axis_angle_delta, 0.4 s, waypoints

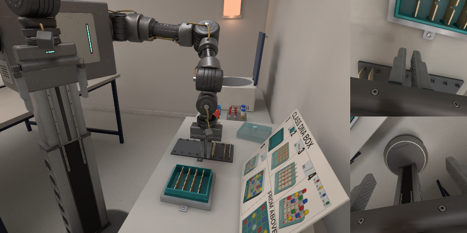R 380 -159 1242, 0 0 -100, -8 -100 0, 110. L 533 250 938, 1 0 -100, -91 -41 -1, 10. Base. Camera 895 -341 1391, -60 70 -39, 76 64 -3

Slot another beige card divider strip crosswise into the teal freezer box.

right position: 0.0 -0.1 0.0
left position: -6.0 12.4 -0.5; rotation: 0.27 0.96 -0.09 0.2; gripper: 1.0
base: 0.0 0.0 0.0
